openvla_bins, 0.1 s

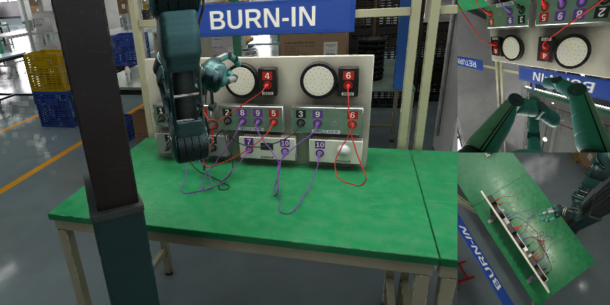R 26 -246 1256, 65 -20 74, -68 -59 44, 37, tips 0 30 106, 23 13 153, -21 12 153. Base. Camera 676, -7 -92 -39

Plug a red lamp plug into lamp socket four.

128 128 128 129 128 128 65 128 128 128 128 128 128 128 128 128 128 128 128
